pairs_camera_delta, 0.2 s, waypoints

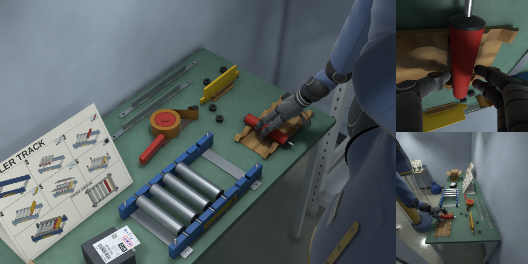R 243 -19 1993, -55 48 68, -62 31 -72, 43, tips 0 -34 176, 15 32 178, -15 32 178. Base. Camera 1460, 1 -70 -72

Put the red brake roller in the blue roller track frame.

position x=+0 y=+1 z=+1 rotation rx=+0.2 ry=+0.1 rz=+0.0 grip=-1 thumb thumb_x=+0 thumb_y=+0 thumb_z=+0 index index_x=+0 index_y=-1 index_z=+0 middle middle_x=+0 middle_y=+0 middle_z=+0 | base forward=+0 left=+0 turn_left=+0.0
